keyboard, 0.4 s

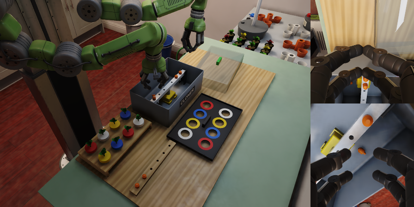R -26 641 761, -2 99 15, -99 0 -13, 30, tips 18 -22 146, 18 23 146, -18 23 146, -18 -23 146. L 151 613 979, -12 98 -18, 82 0 -57, 0, tips 18 7 145, 18 -6 146, -18 -6 145, -18 7 146. Base. Camera 774, -2 71 71, 100 3 0

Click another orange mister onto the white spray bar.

R> a3 r2 w14 i3 q15 j1 L> z2 thumb 0 4 2 index 0 -4 2 middle 0 -5 2 ring 0 3 2
